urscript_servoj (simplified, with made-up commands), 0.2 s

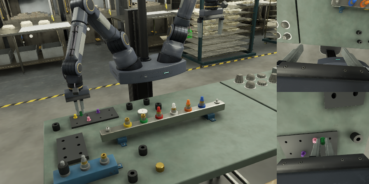R joints 33 34 -12 94 -13 39 -33, 387 -504 900, 0 0 -100, 0 -100 0, 12. L joints -12 7 4 97 -20 82 19, 395 206 1186, 0 0 -100, 0 -100 0, 110. Torso joints 586. Base. Camera 1429 -552 1437, -86 29 -41, 34 94 -7
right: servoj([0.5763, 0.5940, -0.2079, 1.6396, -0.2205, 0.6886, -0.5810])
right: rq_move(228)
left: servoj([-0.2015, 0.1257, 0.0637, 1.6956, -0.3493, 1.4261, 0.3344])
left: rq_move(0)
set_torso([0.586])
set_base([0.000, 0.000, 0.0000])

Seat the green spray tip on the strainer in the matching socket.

right: servoj([0.4396, 0.5718, -0.2233, 1.6461, -0.2394, 0.7433, -0.4548])
right: rq_move(240)
set_base([0.000, 0.000, -0.0001])
